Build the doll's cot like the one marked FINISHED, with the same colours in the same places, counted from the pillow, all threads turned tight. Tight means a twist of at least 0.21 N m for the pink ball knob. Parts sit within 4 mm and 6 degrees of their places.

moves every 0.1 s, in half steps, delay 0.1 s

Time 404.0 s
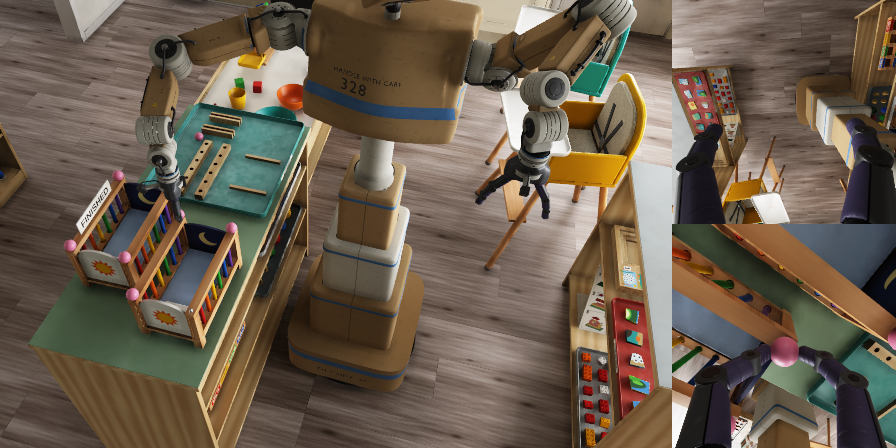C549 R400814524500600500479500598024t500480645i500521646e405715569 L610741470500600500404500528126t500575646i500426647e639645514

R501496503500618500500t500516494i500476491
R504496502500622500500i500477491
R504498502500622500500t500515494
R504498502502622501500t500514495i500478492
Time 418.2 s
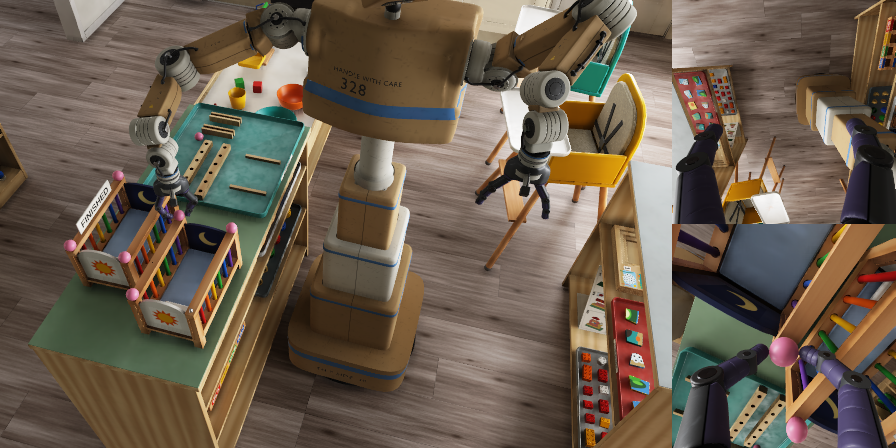C549 R400814524500600500403501476032t500476646i500524646e407725572 L610741470500600500404500528126t500575646i500426647e639645513

R503496504499402502500t500498500
R502496501500376500500
R503496499500372500500
R502496501500374500500
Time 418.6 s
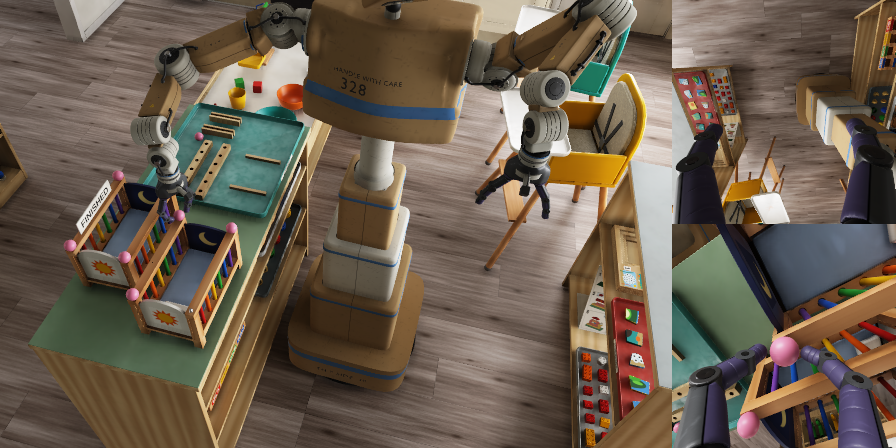C549 R400814524500600500438500421035t500474646i500525646e406724573 L610741470500600500404500528126t500575646i500426647e639645514

R501496503500374500500
R501498503500372500500
R504498502500372500500
R504496502500372500500e498484490
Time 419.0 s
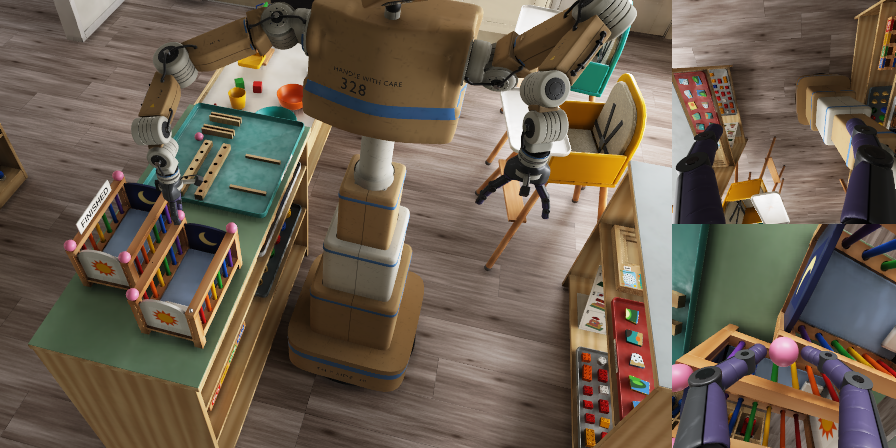C549 R400814524500600500523500403036t500474646i500526646e406722572 L610741470500600500404500528126t500575646i500426647e639645514

R504496502500374500500
R501496503500374500500
R501496503500372500500
R501496503500372500500
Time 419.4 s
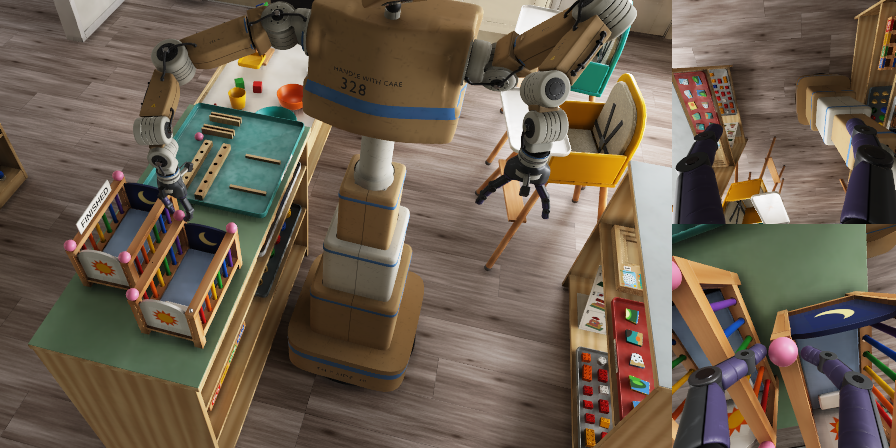C549 R400814524500600500590500457036t500474646i500526646e405720571 L610741470500600500404500528126t500575646i500426647e639645513

R504498502500372500500
R504498502500374500500
R502496501500374500500
R501496503500372500500
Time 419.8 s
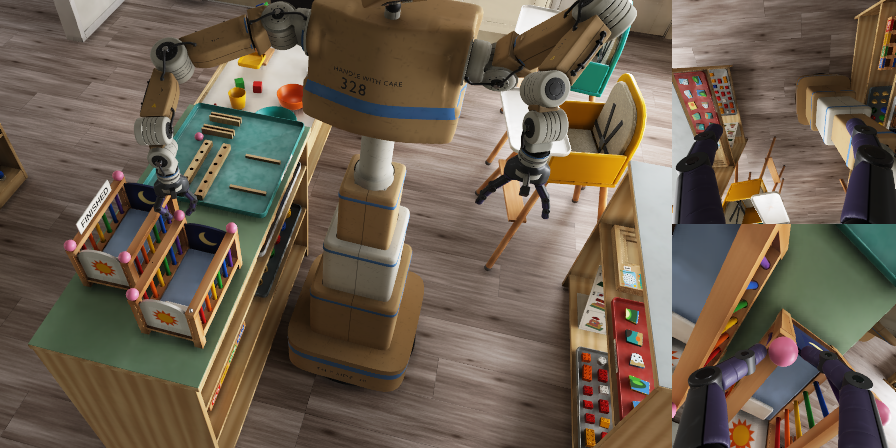C549 R400814524500600500590500544036t500474646i500526646e405718570 L610741470500600500404500528126t500575646i500426647e639645513

R504496502498374499500
R504496502498374499500e499484493
R501496503499374502500t500504500i500495500
R501496503499374502500
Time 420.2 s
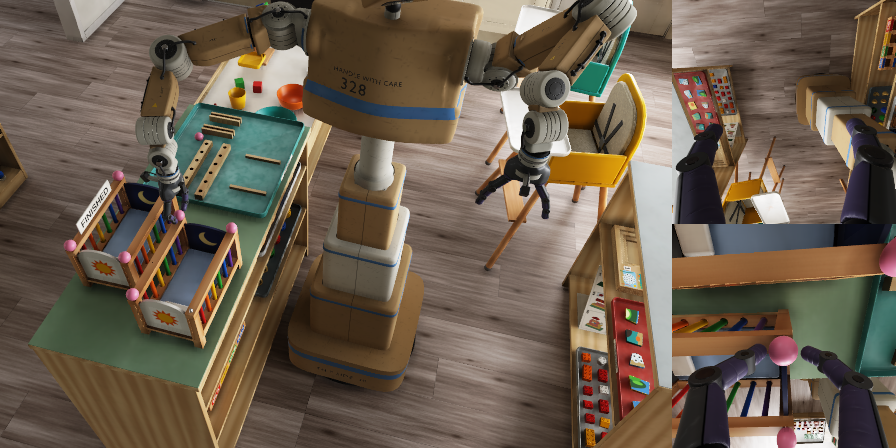C549 R400814524501600500522500598036t500474646i500526646e405716570 L610741470500600500404500528126t500575646i500426647e639645513

R501498503500382500500t500504500
R502498501500422500500t500501500i500499500
R504498502500478500500t500509497i500487496
R504496502500544500500t500517494i500475490
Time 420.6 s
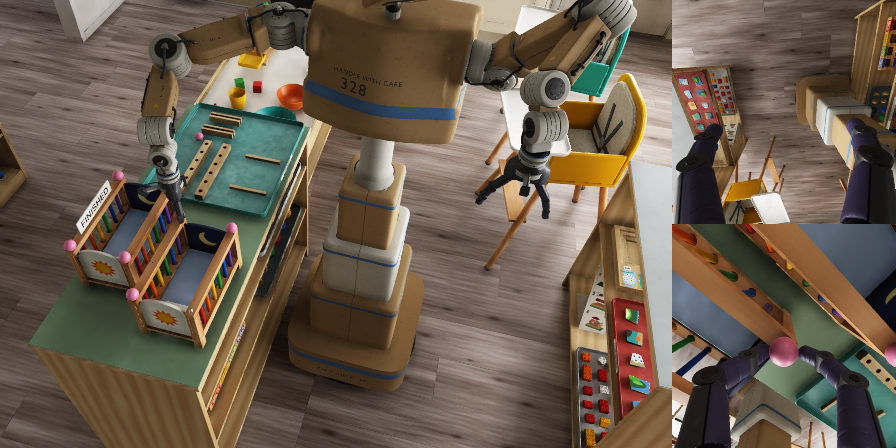C549 R400814524500600500457500590029t500477646i500523647e405714569 L610741470500600500404500528126t500575646i500426647e639645514

R501496503500594500500t500521491i500468485
R501498503500622500500t500519492i500470486
R502498501500628500500i500472487
R501498503500628500500t500518493i500474488
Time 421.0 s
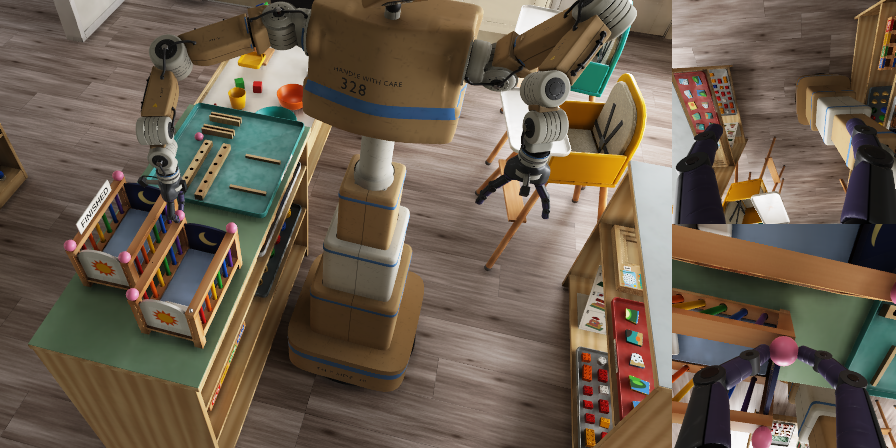C549 R400814524500600500520500598025t500479645i500520646e405715569 L610741470500600500404500528126t500575646i500426647e639645514

R501498503500628500500i500474489
R503498504500626500500t500517494i500475490e502506496
R503498504500628500500
R503498504500628500500i500476490
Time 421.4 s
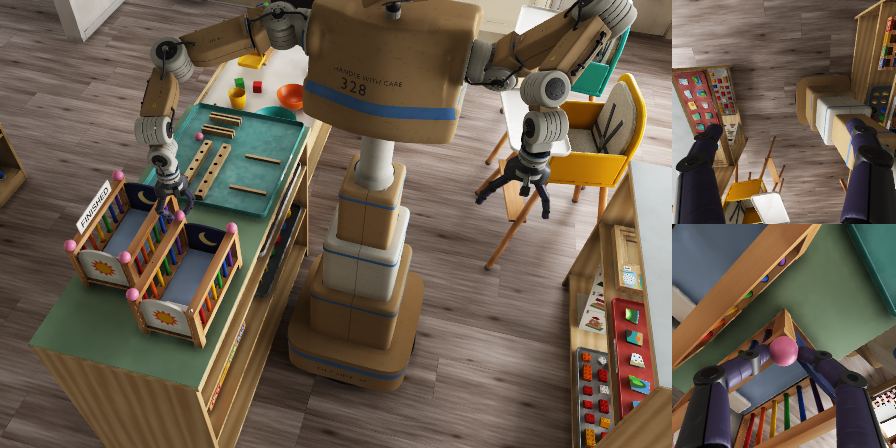C549 R400814524500600500589500546025t500479645i500520646e405717571 L610741470500600500404500528126t500575646i500426647e639645513

R503498504500628500500t500516494
R503498504502626501500i500477491
R503498504501626498500
R503498504500624500500
